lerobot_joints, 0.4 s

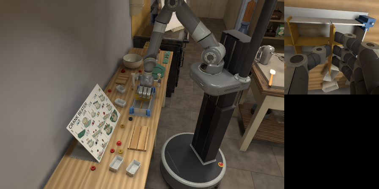R joints 52 43 18 128 -33 10 -73, 425 -209 112, 14 7 -99, 46 88 13, 0, tips 0 -11 175, 30 10 178, 0 9 178, -30 9 178. Torso joints 931. Base. Camera 847 910 1036, -27 -75 -61, -94 33 1
{"j1.pos": 52.2, "j2.pos": 42.8, "j3.pos": 18.4, "j4.pos": 127.8, "j5.pos": -32.6, "j6.pos": 9.8, "j7.pos": -73.3, "grip.pos": 0, "thumb_x.pos": 0.0, "thumb_y.pos": -11.1, "thumb_z.pos": 175.1, "index_x.pos": 30.3, "index_y.pos": 9.8, "index_z.pos": 177.7, "middle_x.pos": 0.0, "middle_y.pos": 9.3, "middle_z.pos": 177.7, "ring_x.pos": -30.3, "ring_y.pos": 8.6, "ring_z.pos": 177.8, "t1.pos": 930.8, "forward.pos": 0.0, "left.pos": 0.0, "turn_left.pos": 0.0}

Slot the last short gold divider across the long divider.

{"j1.pos": 51.2, "j2.pos": 43.1, "j3.pos": 17.4, "j4.pos": 127.9, "j5.pos": -32.5, "j6.pos": 8.5, "j7.pos": -72.6, "grip.pos": 0, "thumb_x.pos": 0.0, "thumb_y.pos": 9.5, "thumb_z.pos": 164.3, "index_x.pos": 30.3, "index_y.pos": -1.1, "index_z.pos": 173.3, "middle_x.pos": 0.0, "middle_y.pos": -0.8, "middle_z.pos": 172.9, "ring_x.pos": -30.3, "ring_y.pos": -4.1, "ring_z.pos": 172.0, "t1.pos": 930.8, "forward.pos": 0.0, "left.pos": 0.0, "turn_left.pos": 0.0}
